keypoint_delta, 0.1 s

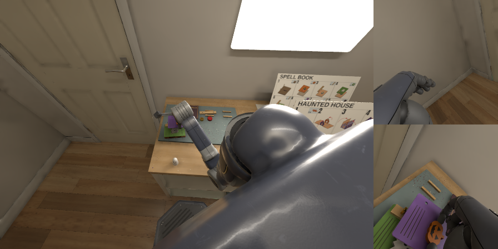R -41 554 449, 0 100 1, -8 -1 100, 21, tips 17 22 107, 17 70 107, 6 45 63, -10 43 56, -22 41 51. L -478 328 -125, -14 93 34, 91 25 -32, 96, tips 15 12 123, 21 -106 124, 4 -106 125, -13 -107 122, -28 -104 102. Base. Head -41 52. Camera 627, 0 79 62, 100 0 0

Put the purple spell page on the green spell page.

R496501495499500505499500496t499501499i500496499m500499503r500499502l501500502 L500500500 B500500500 E500500
